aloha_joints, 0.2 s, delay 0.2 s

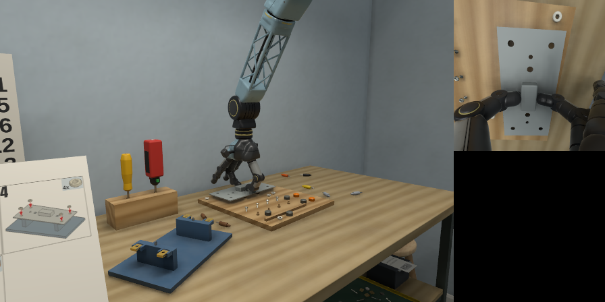R joints 36 83 2 61 -2 34 -13, 725 -469 32, 2 -1 -100, 93 -36 3, 25, tips 0 -26 158, 30 120 161, 0 22 160, -30 121 161. Torso joints 801. Camera 296 537 349, 43 -89 -17, -90 -43 -2
[0.629, 1.453, 0.027, 1.062, -0.041, 0.599, -0.219, 0.16, 0.000, -0.026, 0.158, 0.030, 0.120, 0.161, 0.000, 0.022, 0.160, -0.030, 0.121, 0.161, 0.801]

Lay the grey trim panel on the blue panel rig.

[0.627, 1.393, 0.026, 1.124, -0.040, 0.597, -0.216, 0.06, 0.000, -0.023, 0.157, 0.030, 0.108, 0.169, 0.000, 0.018, 0.158, -0.030, 0.113, 0.167, 0.801]
